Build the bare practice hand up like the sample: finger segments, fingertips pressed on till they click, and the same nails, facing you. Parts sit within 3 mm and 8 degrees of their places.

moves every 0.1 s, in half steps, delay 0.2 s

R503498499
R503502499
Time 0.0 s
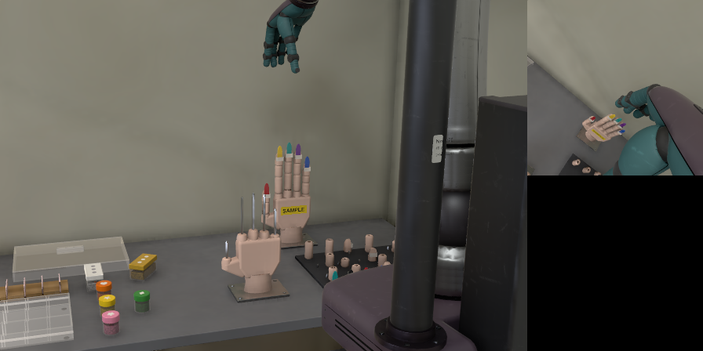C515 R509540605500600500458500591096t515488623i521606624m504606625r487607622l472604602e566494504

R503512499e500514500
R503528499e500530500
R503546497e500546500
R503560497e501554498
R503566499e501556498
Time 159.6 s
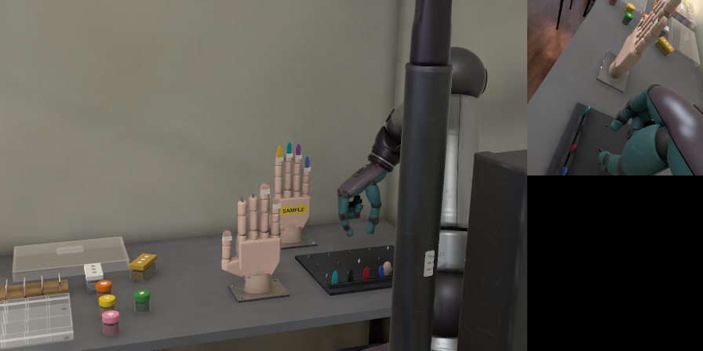C515 R555627602509599489404505473016t514525625i515569625m506544574r490540566l478539559e578541541

R552560512492460503500
R530546507
hold
R507512499
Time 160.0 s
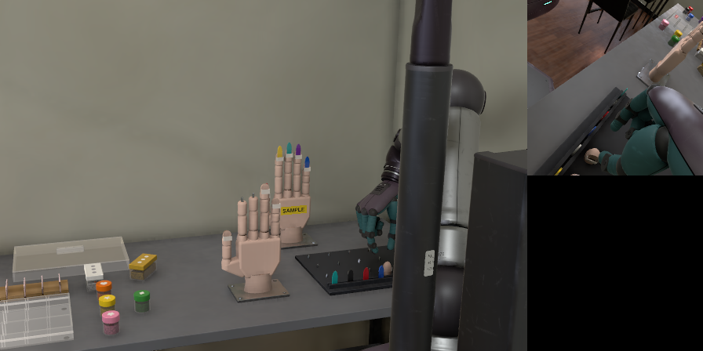C515 R566637605510598485417500444016t514525625i515569625m506544574r490540566l478539559e582550553

hold
R501500498
hold
hold
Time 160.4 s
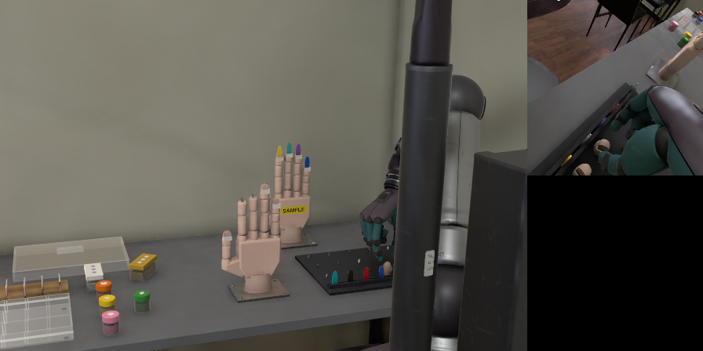C515 R567640605510598486418500443016t514525625i515569625m506544574r490540566l478539559e582550553

hold
hold
R497498497
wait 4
R499510497
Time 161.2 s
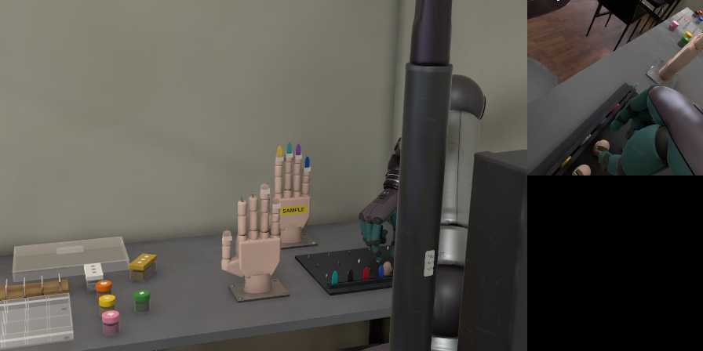C515 R567640605510598486418500443016t514525625i515569625m506544574r490540566l478539559e582550553

R499520497
R499528497
R499528497
hold
R501510498
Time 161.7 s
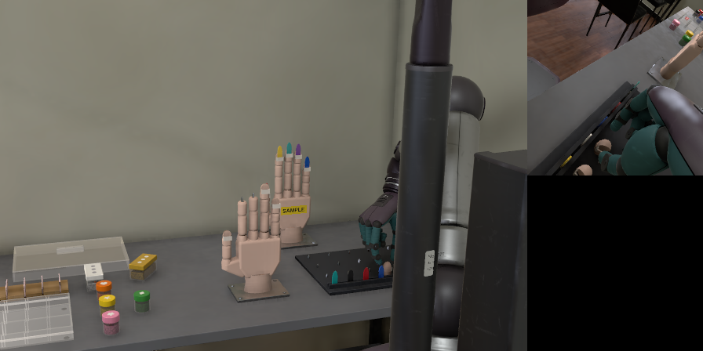C515 R566643605510598485418500443016t514525625i515569625m506544574r490540566l478539559e582551554

hold
hold
hold
Rt501506500i500495500
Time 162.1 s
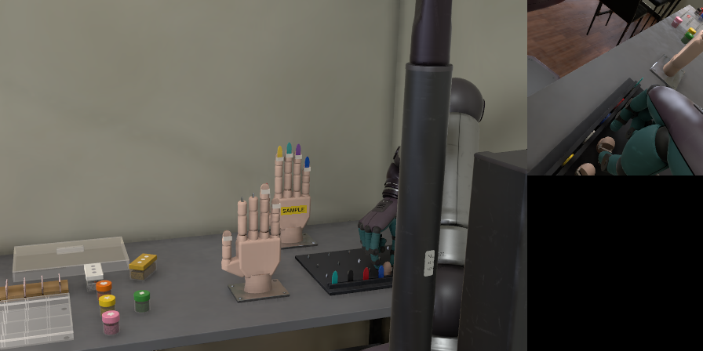C515 R566645605510598485418500443016t514525625i515569625m506544574r490540566l478539559e583552555

hold
Rt500506500i500495500
Rt500505500i500495500
Rt500505500i501495500
Rt500505500i501495500
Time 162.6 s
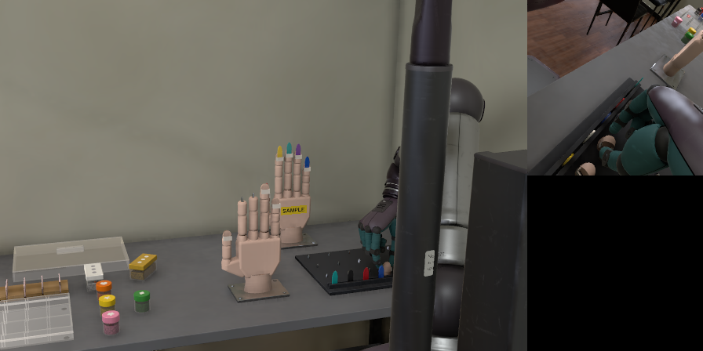C515 R566645605510598486418500443007t515531625i515564625m506544574r490540566l478539559e583552555

Rt500503499i500497499
Rt501508497i501492497m500500498r500500499l501500499
Rt501509497i501492497m500500497r500500497l501500497
Rt500507498i501494498
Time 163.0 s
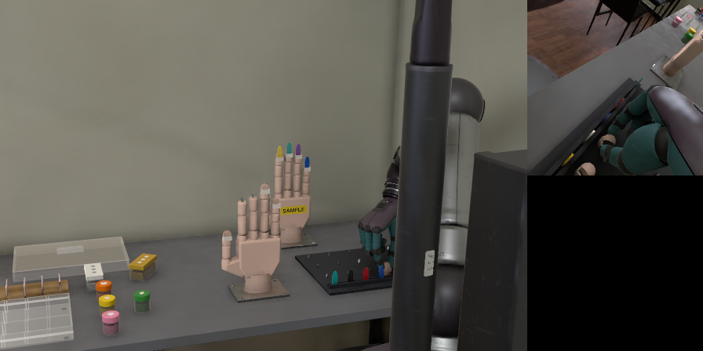C515 R566645605510598486418500443004t515533625i515561626m506544574r490540566l478539559e583552555

Rt500507498i501494498m500500497r500500497
R501496498i501493498m500500497r500501498l500501498
R497488497t500507498i501492498m500500497r500501498
R483468494500506500500t500509497i501491497m500500497r500501498l500501498
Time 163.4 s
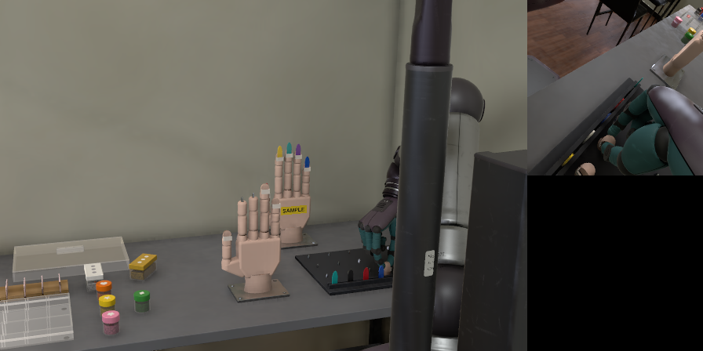C515 R566644605510598486418500443001t515536624i516559625m506544571r490540563l479539556e583552555

R464448488499516502500t501510497i502491497m500500497r500500497l500500498
R436428482499534502500t502512496i502489496m500500497l500500498
R415414475500552500500
R400404473500568500500t502513496i502488496m500500497r500501498l500501498
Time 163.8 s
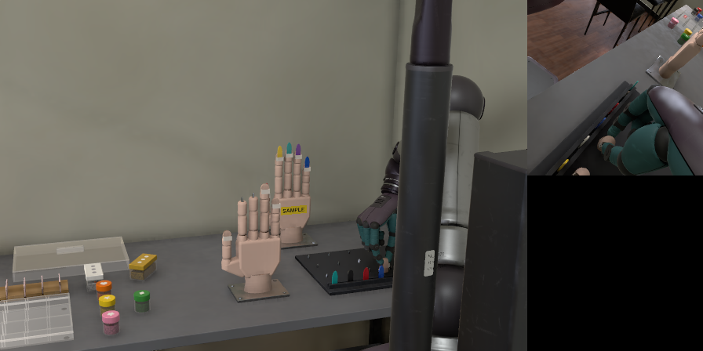C515 R562638604509598485414500449000t515536624i516558625m507544567r490541559l479540554e581548551

R395400470500576500500
R395398470499582502500
R398398469501584503500m500501498r499501498l500501499
R399400470501584503500
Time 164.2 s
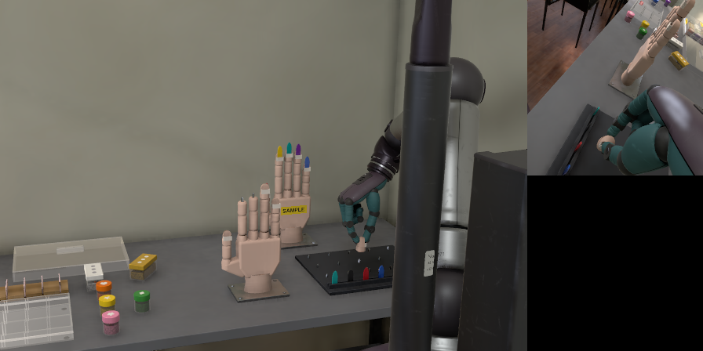C515 R545623600503598482401500485000t516537624i517558625m507544564r490541557l478541552e576538536

R401400471501584503500
R401402471501584503500
R401402471501586503500
R399400470501586503500
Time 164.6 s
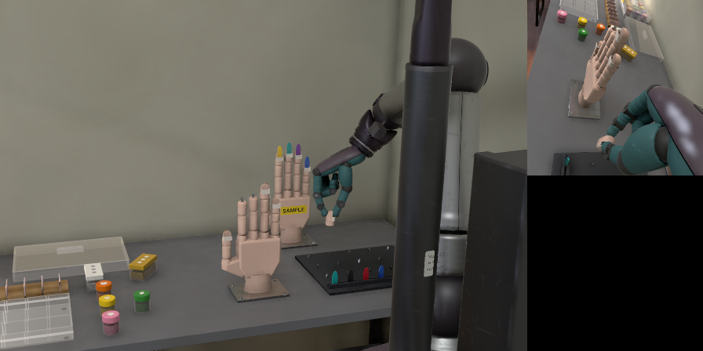C515 R531609596495599483403500525000t516537624i517558625m507545563r490542556l478542551e571531516

R398398467502586501500
R397400467500584500500
R394404468501580503500
R399422472501572503500
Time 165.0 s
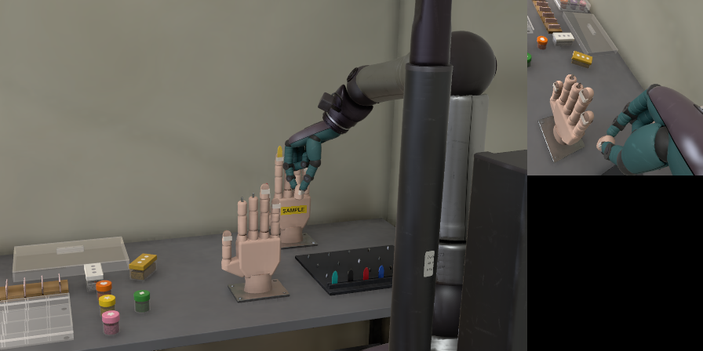C515 R515594592489599487425500566000t516537624i517558625m507545563r490542556l478542551e569529498

R410448475503562503500
R438494483501550503500
R466534489501542503500
R487554494501530503500
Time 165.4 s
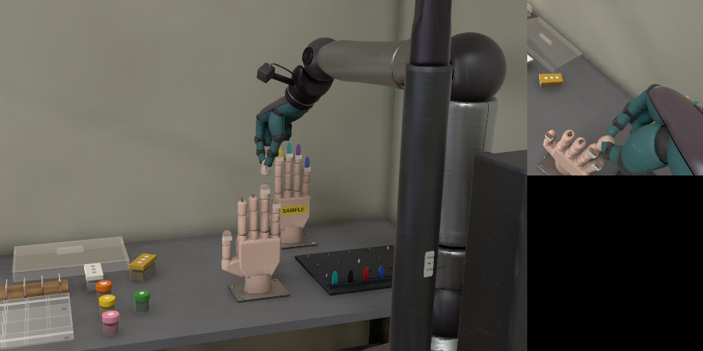C515 R499583587485599493455499589000t516537624i517558625m507545563r490542556l478542551e570529494

R497552497
R501534498
R503518499500502500500
hold
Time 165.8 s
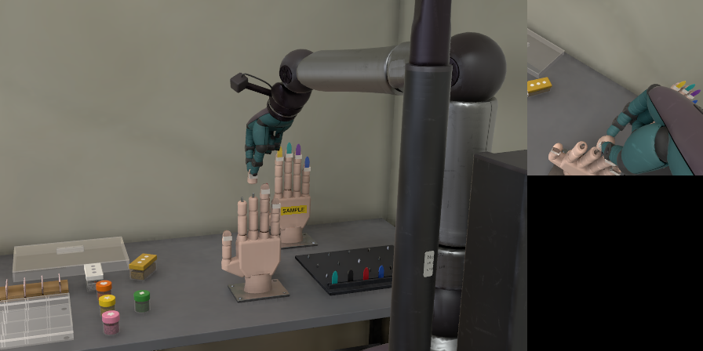C515 R496590587483598496470498595000t516537624i517558625m507545563r490542556l478542551e570529494

hold
hold
hold
hold
hold
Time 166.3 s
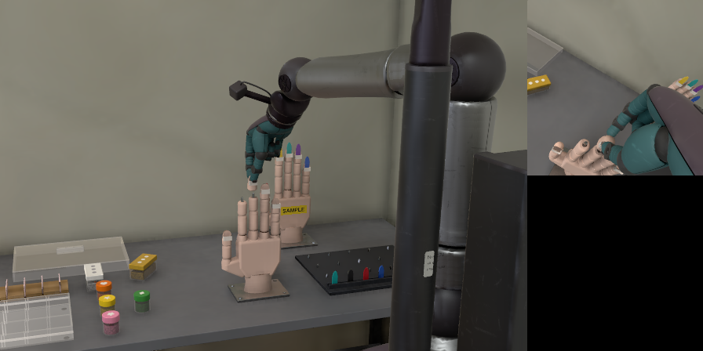C515 R496591587483598496470499595000t516537624i517558625m507545563r490542556l478542551e570529495

R504498500
Rt503513496i501487496r500501500
hold
R504500502
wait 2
R504504500499488502500
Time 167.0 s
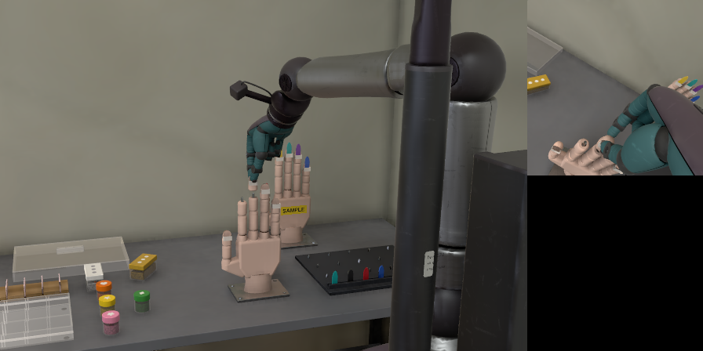C515 R496591587483598496470499595000t517537624i516558625m507545562r490543556l478542551e570529495

R504506500499478502500
R504510500499478502500t500512496i502486495
R504510500501486503500
R503510499
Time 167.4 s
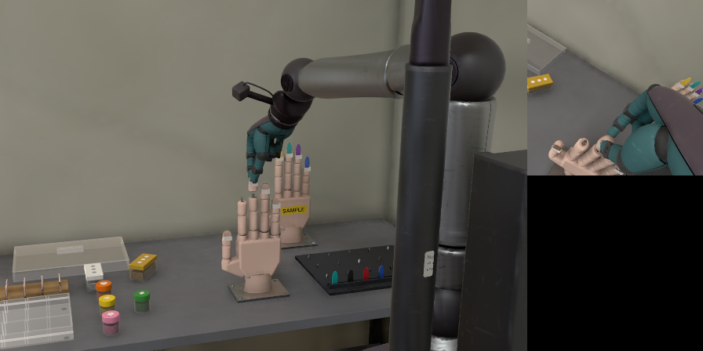C515 R496592587483598495464499593000t517537624i516558625m507545562r490543556l478542551e570529495

R503512499
R503518499
R503524497
R503532497
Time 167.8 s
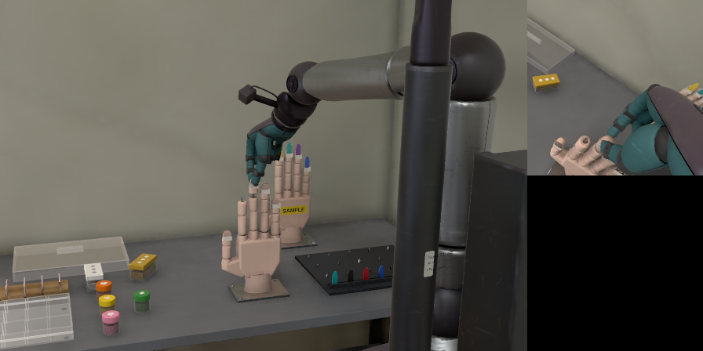C515 R496593587482598494460498592000t517537624i516558625m507545562r490543556l478542551e570529495

R504538495
R503536497t499513495
hold
R503518499
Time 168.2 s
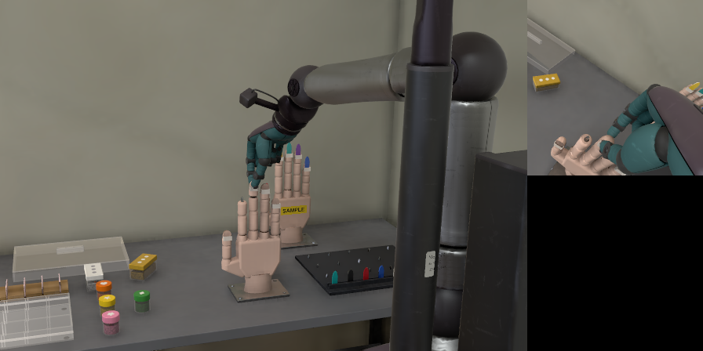C515 R496595587481598495460497592000t518538624i516558625m507545562r490543556l478542551e570529495

R502508501
R501502503
R501500503
R502500501
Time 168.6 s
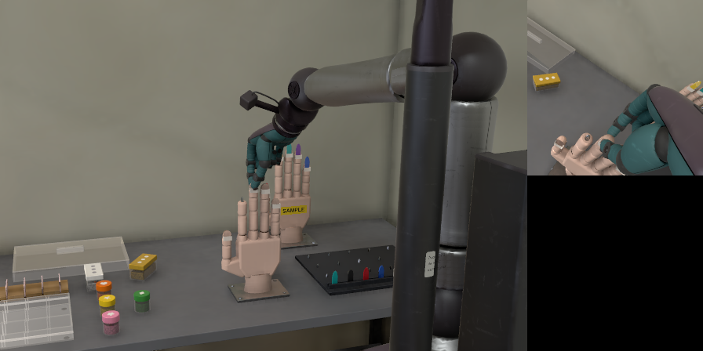C515 R496595587482598495460497592000t518538624i516559625m507545562r490543556l478542551e570529495

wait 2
Rt499510497i502490497
Rt500503499i501497499
Rt500499500i500501500
Rt500497500i499503500
Rt500495500i499505500
Rt498489500i499510499m500499505r500499502l501498503
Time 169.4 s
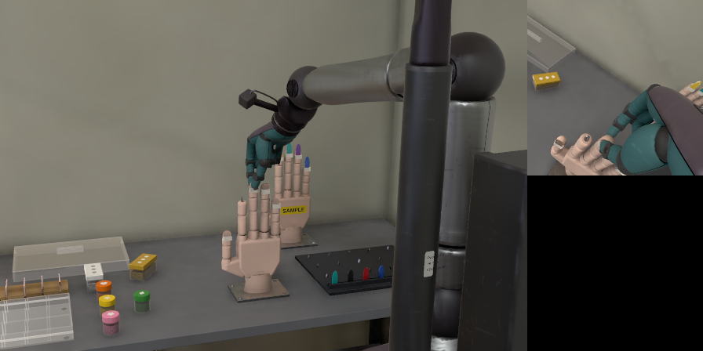C515 R496595587482598494460498592001t518536624i516560626m507545563r490543556l478542551e570529495

Rt497487501i500508500m500499504r500498506l500499503
Rt497490500i500505500m500499508r500499504l500499504
Rt498497500i500501500m500500504r500499503l500499502
Rt499501500i500499500m500498504r500500502l501498504
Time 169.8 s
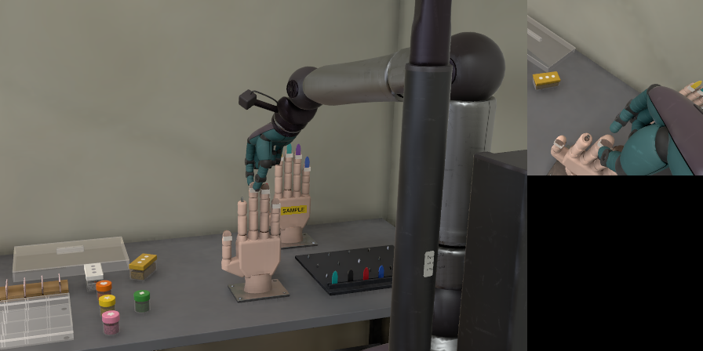C515 R496595587482598494460498592016t516525624i515569625m507544566r490541560l478541554e570529495

Rm500499504l501499504
R502496501r500500502l501499504
R504492500r500500502l500500502
R514484504m499501501r500500502
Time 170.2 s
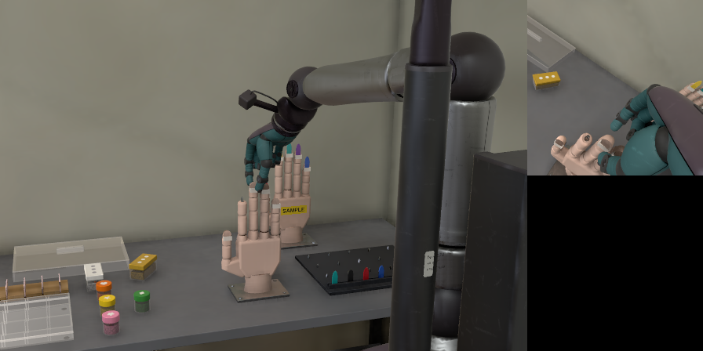C515 R496595587482598494460498592016t515525624i515569625m507542573r490541563l479539558e570529495

R530478507500496500500r500500502
R561484516503482497500
R592496524506466496500
R618514531510450493500m500500501
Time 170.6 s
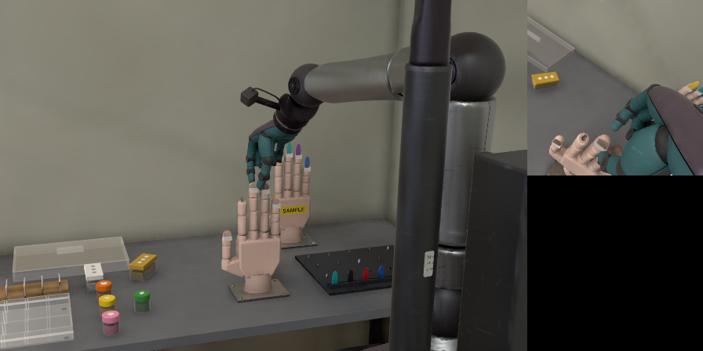C515 R500593588483598494458498591016t515525624i515568625m506543574r490541565l478539559e570529494

R628526533512440492500
R631536535514432493500
R631542535515428491500
R631546535517424492500
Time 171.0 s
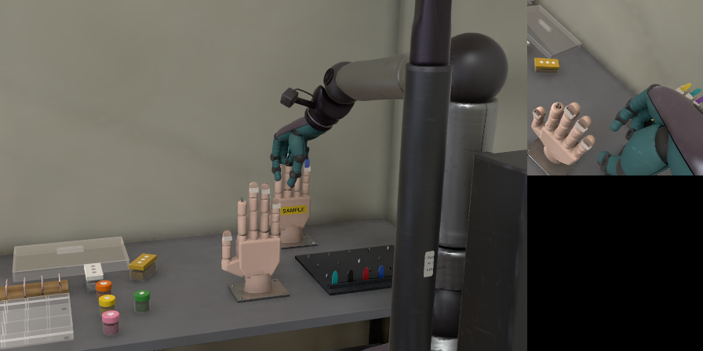C515 R516595592488599495437496577016t515525624i515568625m506543574r490541565l478539559e570529494

R629550534517424492500
R630554532517424492500
R630556532515424491500
R628560531515426491500e531520602
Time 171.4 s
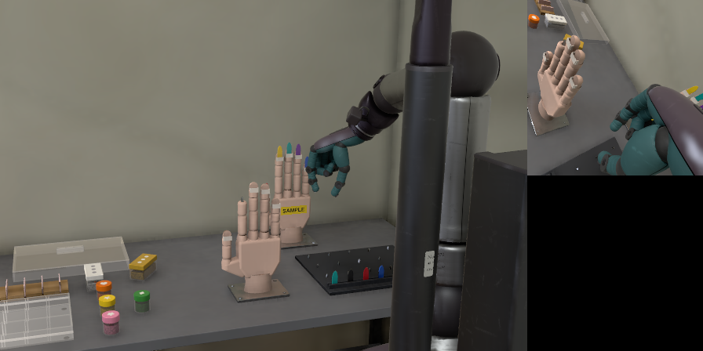C515 R537603598493600499411495546016t515525624i515568625m506543574r490541565l478539559e570529506

R628562531515430491500
R627564531512438492500
R623566529511448494500
R607570526507466494500
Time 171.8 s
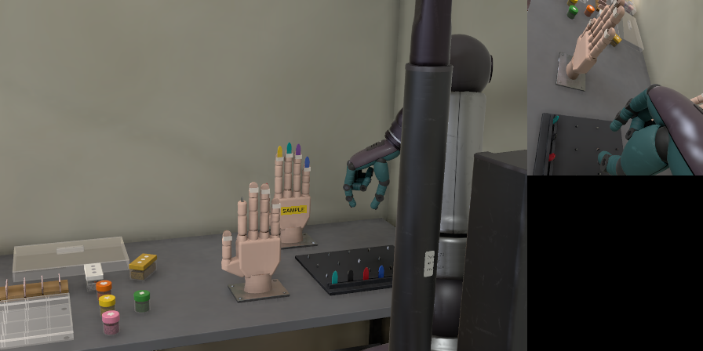C515 R557612603497600506400497508016t515525624i515568625m506543574r490541565l478539559e575533522

R587574522
R556586512
R529596504
R511594500
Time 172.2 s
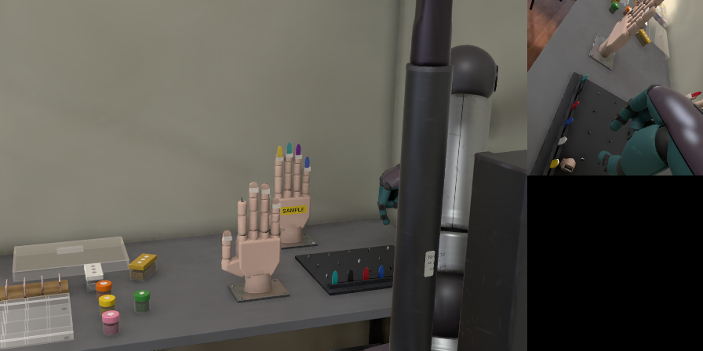C515 R575625608499600509401500489016t515525624i515568625m506543574r490541565l478539559e581538534

R503578499
R501550498
hold
hold
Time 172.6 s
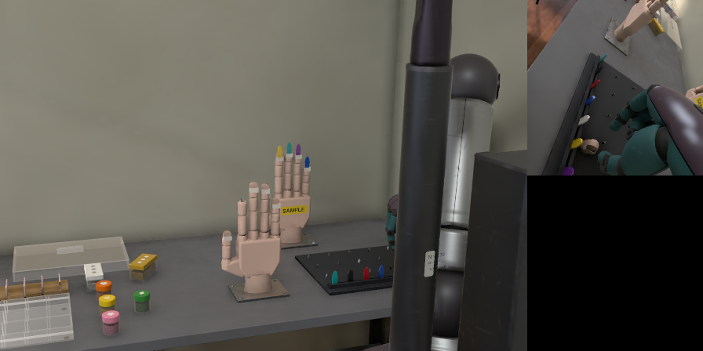C515 R576638608499600509401500489016t515525624i515568625m506543574r490541565l478539559e583541539

hold
hold
hold
hold
R499498497
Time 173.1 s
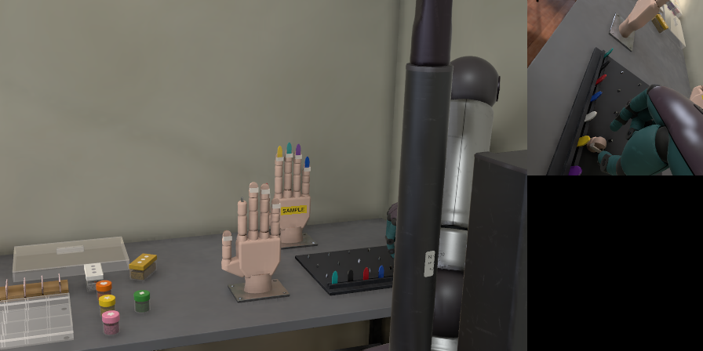C515 R576640608499600509401500489016t515525624i515568625m506543574r490541565l478539559e584541540

R497498497
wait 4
R501510498
R502520496501498503500
R502526496
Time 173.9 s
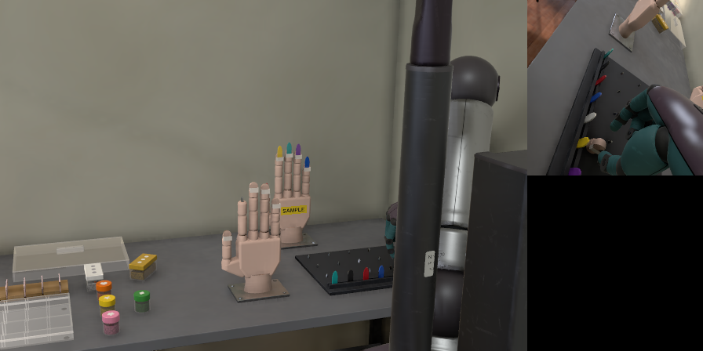C515 R576640608499600509401500489016t515525624i515568625m506543574r490541565l478539559e583541540

R501526498
R501518498
hold
hold
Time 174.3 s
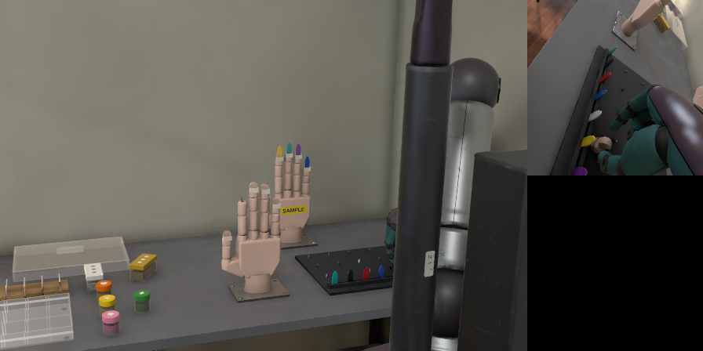C515 R576644608498600509401499488016t515525624i515568625m506543574r490541565l478539559e585542542

hold
hold
Rt500505500i500495500
hold
Ri500495500
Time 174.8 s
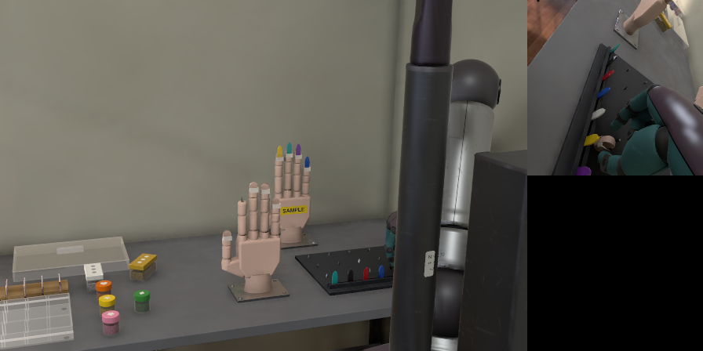C515 R576645608498600509401499488013t515527624i515567626m506543574r490541565l478539559e585543542

Rt500504500i500495500
Rt500504500i500495500
Ri500495500
Rt500504500i501494500
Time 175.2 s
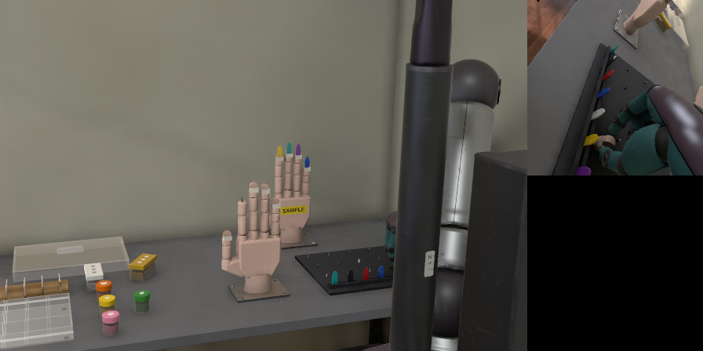C515 R576645608498600509401499488005t515532624i516561626m506543574r490541565l478539559e585543542

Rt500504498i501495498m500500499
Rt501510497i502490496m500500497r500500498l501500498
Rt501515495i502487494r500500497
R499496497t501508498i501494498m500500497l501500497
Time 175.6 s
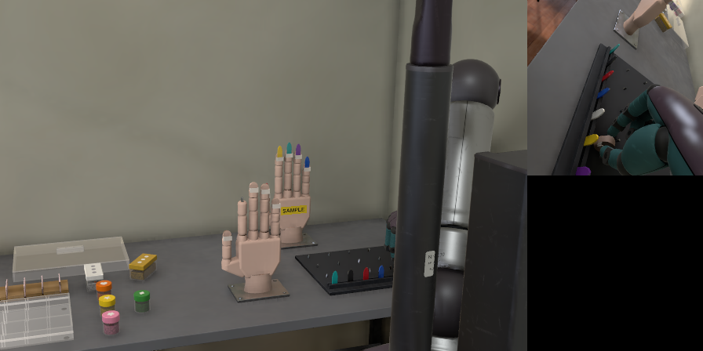C515 R576645608498600509401499488002t515533624i516558625m506543573r490541564l479539559e585543542

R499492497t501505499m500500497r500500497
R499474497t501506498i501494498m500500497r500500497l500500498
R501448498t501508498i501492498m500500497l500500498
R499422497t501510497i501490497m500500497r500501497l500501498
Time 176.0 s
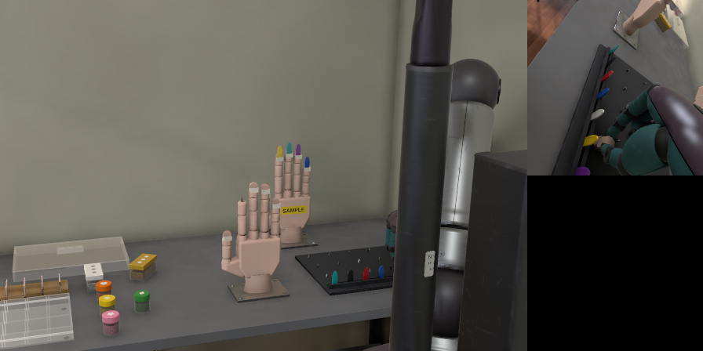C515 R576643608498600509401499488000t515535623i517556624m506544569r490541561l479539556e584542541

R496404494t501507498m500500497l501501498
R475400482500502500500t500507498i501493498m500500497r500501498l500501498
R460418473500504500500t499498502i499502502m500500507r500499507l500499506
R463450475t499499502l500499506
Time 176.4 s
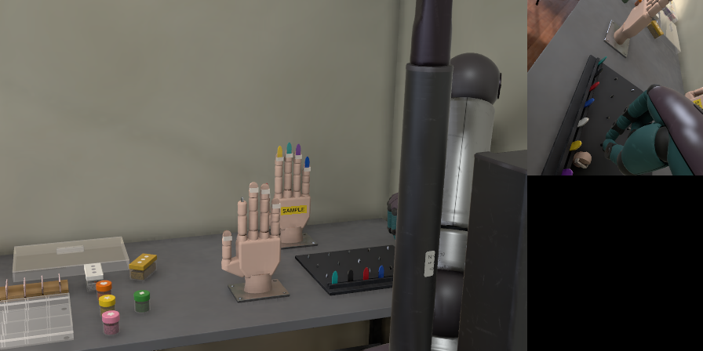C515 R575630608498600510401499488000t516540622i517551623m506544566r490541559l479540553e582538535

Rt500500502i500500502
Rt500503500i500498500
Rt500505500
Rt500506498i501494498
